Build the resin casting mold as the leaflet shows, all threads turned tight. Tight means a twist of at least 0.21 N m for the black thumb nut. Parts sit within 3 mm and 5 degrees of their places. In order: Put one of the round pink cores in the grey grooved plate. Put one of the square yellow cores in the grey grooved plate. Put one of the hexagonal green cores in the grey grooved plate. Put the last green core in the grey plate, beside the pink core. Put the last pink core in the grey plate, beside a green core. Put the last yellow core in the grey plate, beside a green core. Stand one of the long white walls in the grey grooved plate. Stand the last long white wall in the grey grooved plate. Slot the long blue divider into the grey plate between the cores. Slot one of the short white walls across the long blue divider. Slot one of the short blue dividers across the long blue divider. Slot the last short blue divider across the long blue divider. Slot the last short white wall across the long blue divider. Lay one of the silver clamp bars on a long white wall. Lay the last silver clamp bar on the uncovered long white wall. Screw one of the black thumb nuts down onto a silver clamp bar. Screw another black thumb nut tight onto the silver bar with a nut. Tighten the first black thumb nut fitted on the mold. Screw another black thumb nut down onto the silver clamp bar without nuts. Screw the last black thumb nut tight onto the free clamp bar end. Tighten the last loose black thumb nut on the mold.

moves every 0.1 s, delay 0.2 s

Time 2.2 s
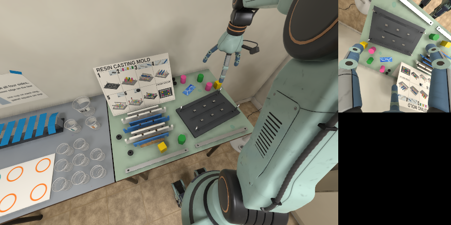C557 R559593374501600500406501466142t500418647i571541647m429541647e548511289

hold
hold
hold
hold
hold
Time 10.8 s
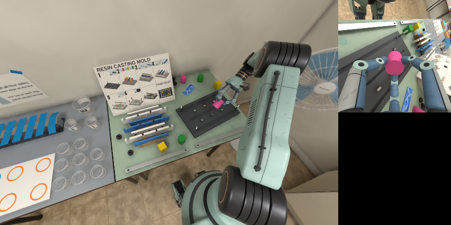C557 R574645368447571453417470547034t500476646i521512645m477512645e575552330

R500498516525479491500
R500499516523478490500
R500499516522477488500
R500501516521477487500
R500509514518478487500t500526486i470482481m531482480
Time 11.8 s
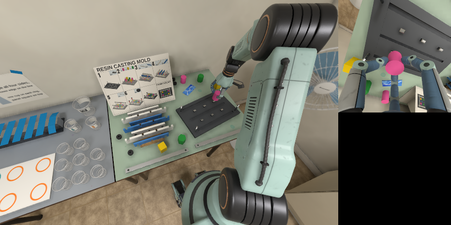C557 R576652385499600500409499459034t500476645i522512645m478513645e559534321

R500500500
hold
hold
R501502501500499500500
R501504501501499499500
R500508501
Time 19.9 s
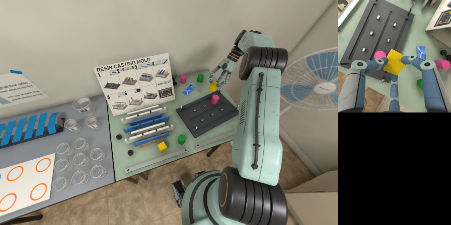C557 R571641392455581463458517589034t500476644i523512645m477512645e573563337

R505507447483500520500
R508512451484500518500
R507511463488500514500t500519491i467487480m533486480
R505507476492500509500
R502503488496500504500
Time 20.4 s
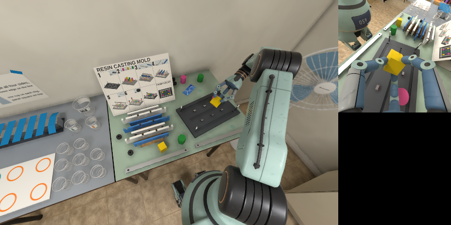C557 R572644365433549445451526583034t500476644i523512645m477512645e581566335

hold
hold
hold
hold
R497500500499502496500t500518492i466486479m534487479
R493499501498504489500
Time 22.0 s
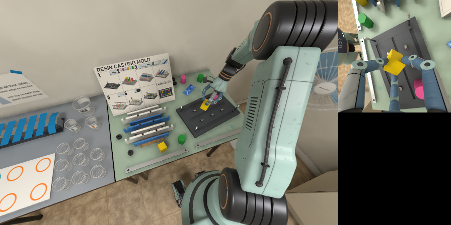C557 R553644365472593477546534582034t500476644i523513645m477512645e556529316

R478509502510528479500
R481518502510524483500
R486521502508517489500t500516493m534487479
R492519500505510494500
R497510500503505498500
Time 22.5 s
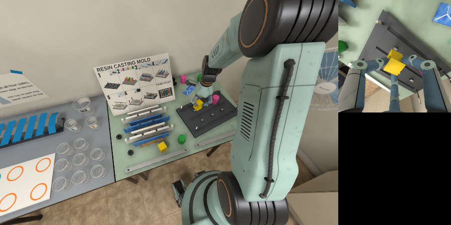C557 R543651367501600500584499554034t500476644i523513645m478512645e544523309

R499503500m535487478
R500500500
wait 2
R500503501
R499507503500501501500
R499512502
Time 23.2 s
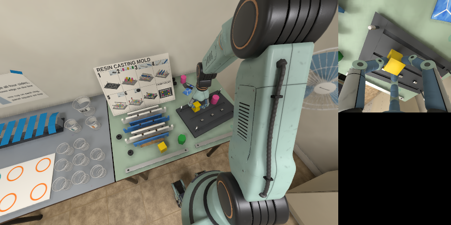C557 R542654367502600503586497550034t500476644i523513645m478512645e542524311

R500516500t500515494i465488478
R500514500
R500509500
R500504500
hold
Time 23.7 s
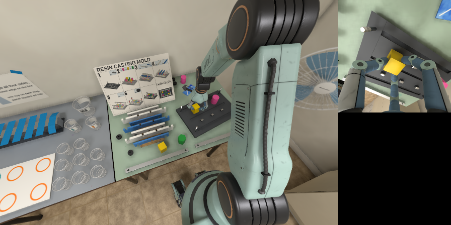C557 R542661368502600502587497549034t500476645i523513645m478512645e542528315

hold
Rt500508497i481492491m519493491
Rt500499500i499500500m501500500
Rt500498500i502501500m498501500
Rt500496500i503502500m497502500
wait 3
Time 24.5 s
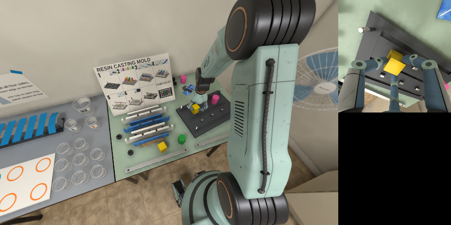C557 R542661368502600503587497549041t500473645i526514645m475514645e542528315

Rt500498501i501501501m499501501
Rt500497501i502501501m498502501
Rt500496502
Rt500497501i501501500
Ri501501500
hold
R500496500m499500500
R500488500
R499478497
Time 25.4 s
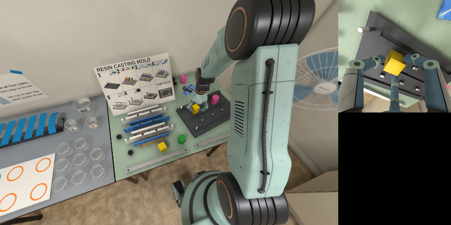C557 R542661367502600503587497549049t500467646i528516646m472516646e542528315

R496470491499501500500
R490472479499503500500t500498500i501501500m499501500
R484484466499506500500
R480494455499508500500
R477498449499508501500
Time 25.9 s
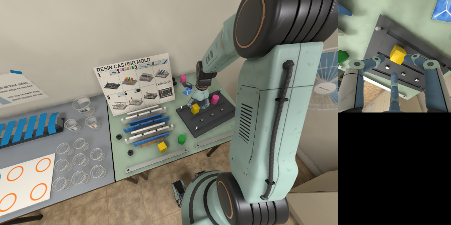C557 R539649361502600502588498547051t500466646i529517646m471517646e541518303

R476499447499508501500
R476500447499508500500
R477506449499508500500
R479515453499508501500
R484521463499506501500
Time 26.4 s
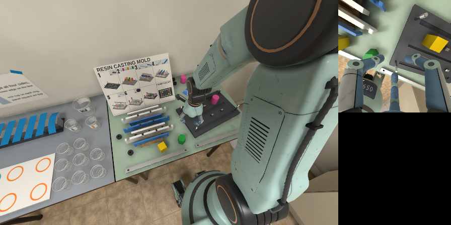C557 R526648333502600502595498532052t500465646i529517646m471517646e537511288

R490520477499504501500
R495514489
R498507496
R500502499
hold
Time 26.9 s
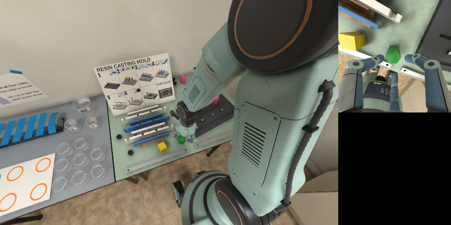C557 R519657318500600500597499525052t500465646i529517646m471517646e533513291

hold
hold
R497503502
R495507503499500500500
R496513503
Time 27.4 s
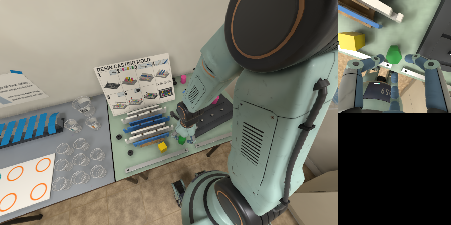C557 R519658318500600500597500525052t500465646i529517646m471517646e532514292

R499517501
R500514500
R500509500
R500505500
hold
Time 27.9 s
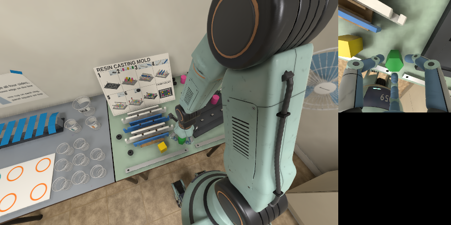C557 R518665319500600499597500525052t500465646i529517646m471517646e529519299

hold
Rt500506500i495497500m505497500
Rt500512500i490494500m510494500
Rm510494500
Rt500503499i496498499m504498499
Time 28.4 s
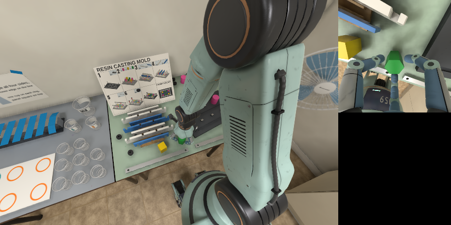C557 R518665319500600499597500525044t500470646i526515646m474515646e528519299

Rt500509496i487492494m513492494
Rt500518491i477487486m523487486
Rt500523489i472484483m528484483
Ri473485483m528484483
Rt500523489m528484483
Ri473484483
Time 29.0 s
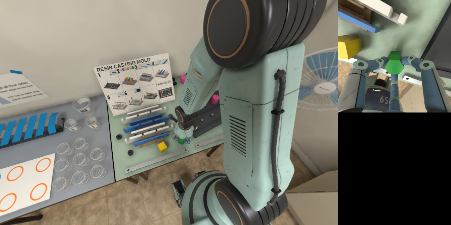C557 R518665319500600499597500525031t500476645i521512645m479512645e528519299

Ri472484482m528484482
R500499500t500523488i471483481m529483481
R500492500t500524488
R501483501500500501500t500524487m530483480
R506469506497500503500
R512458513493500506500
R520457523488500512500
R527463531484500517500
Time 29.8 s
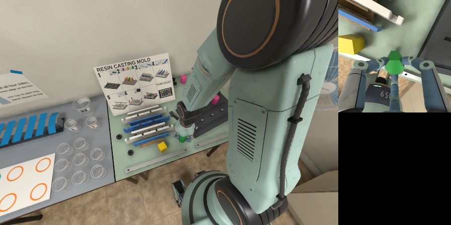C557 R520655321497600496597504524031t500476645i521512645m480512645e537512289

R532475538482500519500
R534489539482500520500
R534499538481500520500
R535502538481500520500
R535504538480500520500t500523488i470483480m529481480
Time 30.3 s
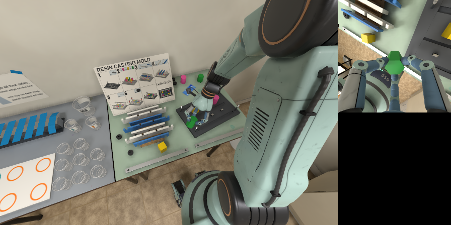C557 R535640338465588467589542518031t500477645i521512645m480512645e551521307

R535506537481500519500
R534511535482500519500
R531515532483500517500
R522513522487500512500
R513509513491500508500
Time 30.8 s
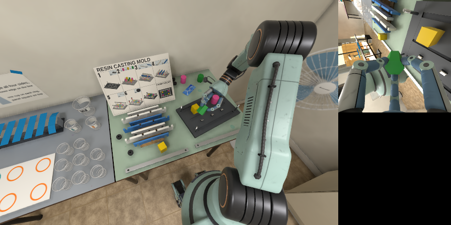C557 R553642357439554442568574498031t500476645i520512645m479512645e570555333

R506505505
hold
R500501499500500500500
hold
R500501500
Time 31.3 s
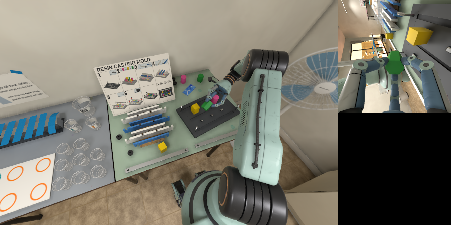C557 R558644362435541437560579490031t500476645i520512645m479512645e574566337

hold
hold
hold
R501500500499502496500
R502499500499504490500
R504498498500507481500
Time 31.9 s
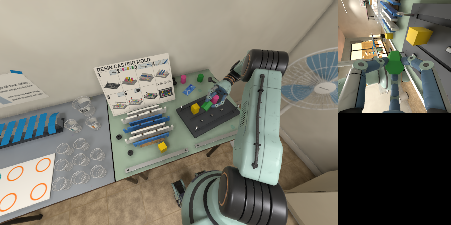C557 R558645362435542437562578489031t500476645i520512645m479512645e574566337

R505498497500511473500
R505498497501515470500
R506498497502518470500
R507497497503520470500
R506498497504521470500
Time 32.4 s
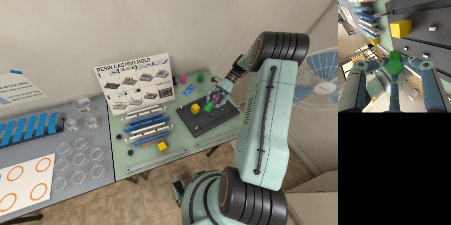C557 R561645361449571452586542471031t500476645i520512645m479512645e569546328

R505498497505522472500i471482481m530482480
R506498497507524474500
R506499497508525476500
R506500497510526477500
R505508497511525480500
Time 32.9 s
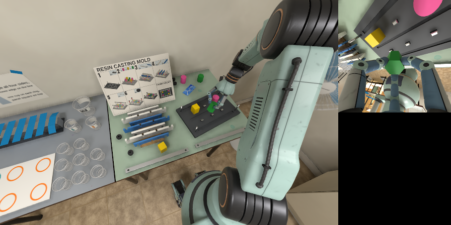C557 R565645361476595478576505435031t500476645i521512645m479512645e560527313

R504516497511522483500
R503520498508515489500
R502518499505509494500
R501511500502504497500
hold
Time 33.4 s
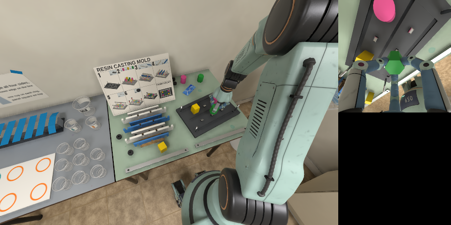C557 R568653360497600499550501413031t500476645i521512645m479512645e555522308

hold
hold
hold
R501502499
R502504499500501499500
R502508499
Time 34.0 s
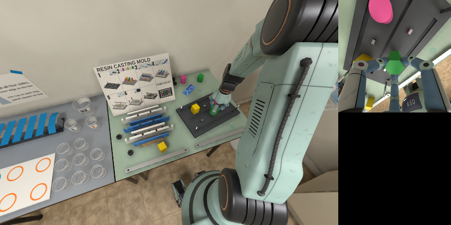C557 R568654360498600500550501413031t500476645i521512645m479512645e555522309

R501511500
R500513500
R500513500
R500509500
R500505500
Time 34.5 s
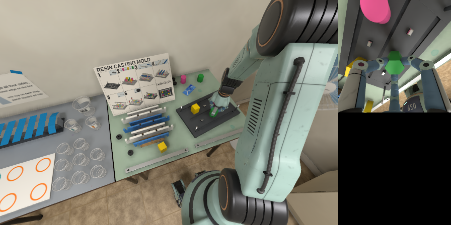C557 R568660360499600500549500413031t500476645i520512645m479512645e556525313

R500502500
hold
hold
R500501500t500512495i484490492m516490492
Rt500499500i499500500m501500500
Rt500498500i502501500m498501500
Rt500497500i503502500m497502500
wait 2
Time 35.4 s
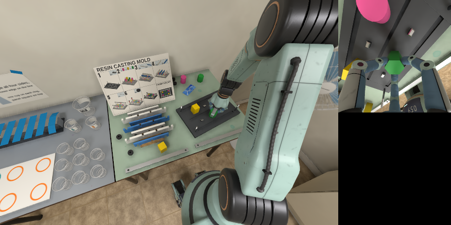C557 R568661360499600500549500413036t500474645i522513645m477513646e556526313

Ri501501500m499501500
Rt500498501i502501501m498501501
Ri502501501m498501501
Rt500497501i502501501m498501501
hold
R500496500
R500488500
R500481503500499500500
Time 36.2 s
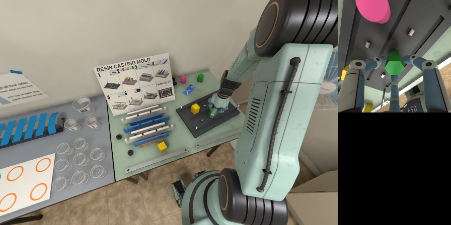C557 R568661360499600500549500413044t500470646i526515646m474515646e556526313

R499478509501496500500
R498482522502490500500t500496500i504502500m496502500
R496492538503483500500
R495499550503478499500
R495501556504475498500
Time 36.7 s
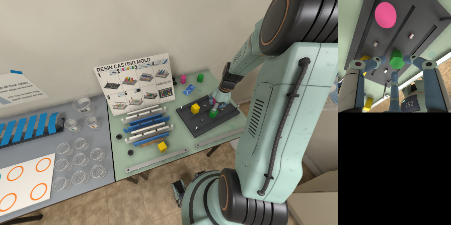C557 R568652367499600502558502418048t500468646i527516646m472516647e554524312

R494501558505474498500
R494500558506474498500
R494500558505474498500
R494501559505474497500
R494501559506474497500
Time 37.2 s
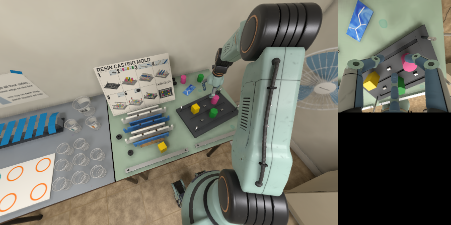C557 R565652398500600509589504455053t500466646i530517646m470517647e554538325

R494501559506474497500
R495503556505475496500
R495506552505477496500
R496510542504482497500
R498515526503489498500
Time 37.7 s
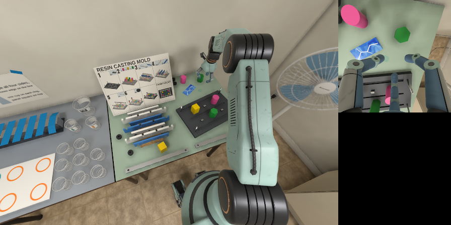C557 R561652429501599517600499502053t500466646i530517646m470517647e553562339

R499514513502495499500
R500506504502498499500
hold
hold
R500501500
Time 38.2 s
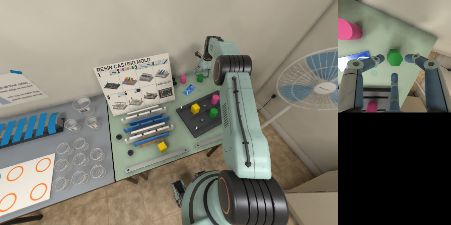C557 R560658439501598521598495517053t500466646i530517646m470517647e553573342

hold
hold
hold
R500503501
R500507503499501501500
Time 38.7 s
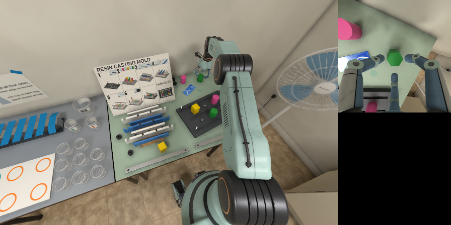C557 R560658439501598521598495517053t500466646i530517646m470517647e553573342

R500512504
R500516504
R500514503
R500510502
hold
